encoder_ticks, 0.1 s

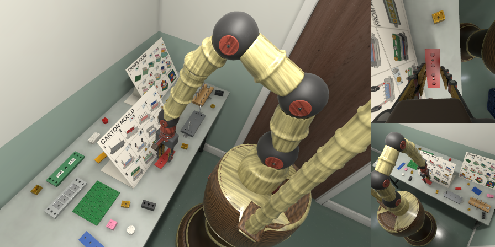R joints -10 8 48 108 2 17 96, 428 75 86, 0 1 -100, -100 -5 0, 39. Torso joints 303. Base. Camera 99 542 993, 31 -58 -75, -81 -58 11
1931,2136,2590,3272,2067,2237,3138,39,303,0,0,2048

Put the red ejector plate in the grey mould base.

1977,2084,2553,3300,2051,2302,3096,0,303,0,0,2048
